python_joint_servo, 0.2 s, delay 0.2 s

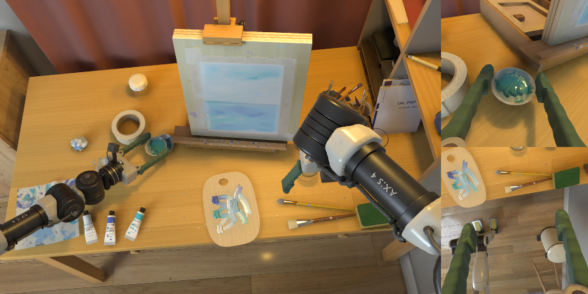R joints 2 137 32 105 -70 35 137, 531 -440 1087, 0 0 -100, 0 -100 0, 124. L joints 97 17 -104 63 8 -5 -101, 809 -13 789, 65 -66 -38, -71 -71 0, 66. Torso joints 380. Camera 208 -269 1967, 44 4 -90, -6 -100 -7
right.servo_j([0.033, 2.392, 0.554, 1.834, -1.221, 0.618, 2.388])
right.gripper.move(0.124)
left.servo_j([1.692, 0.298, -1.813, 1.092, 0.144, -0.083, -1.765])
left.gripper.move(0.066)
torso.move(0.380)

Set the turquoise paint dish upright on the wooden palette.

left.servo_j([1.689, 0.303, -1.815, 1.140, 0.148, -0.125, -1.774])
left.gripper.move(0.062)
